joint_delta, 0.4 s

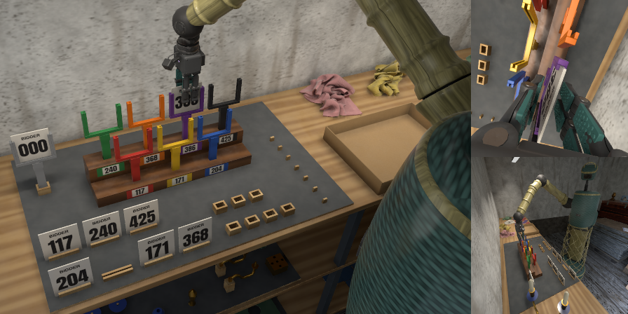R joints 126 19 5 80 -21 -46 123, 866 -387 278, 1 0 -100, 86 -52 1, 29. Torso joints 830. Base. Camera 152 632 1121, 35 -67 -66, -85 -52 8

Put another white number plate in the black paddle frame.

R513499497503504492499499 B500500500
